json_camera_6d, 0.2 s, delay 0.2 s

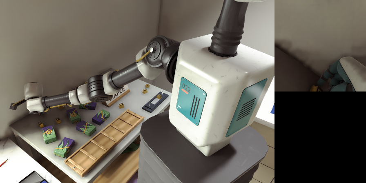R -512 100 1158, 12 71 69, -69 -44 57, 17, tips 15 25 124, 15 70 125, 7 44 74, -10 40 66, -21 39 59. Base. Camera 1654, 4 -82 -58
{"arm": {"position": [-0.512, 0.100, 1.158], "rotation": [-0.712, 0.550, -0.436, -0.691, -0.439, 0.574], "gripper": 0.017, "thumb": [0.015, 0.025, 0.124], "index": [0.015, 0.070, 0.125], "middle": [0.007, 0.044, 0.074], "ring": [-0.010, 0.040, 0.066], "little": [-0.021, 0.039, 0.059]}, "base": [0.000, 0.000, 0.000]}

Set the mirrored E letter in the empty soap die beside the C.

{"arm": {"position": [-0.512, 0.100, 1.157], "rotation": [-0.712, 0.550, -0.436, -0.691, -0.439, 0.574], "gripper": 0.000, "thumb": [0.016, 0.038, 0.122], "index": [0.016, 0.057, 0.123], "middle": [0.007, 0.044, 0.072], "ring": [-0.010, 0.041, 0.064], "little": [-0.021, 0.039, 0.059]}, "base": [0.000, 0.000, 0.001]}
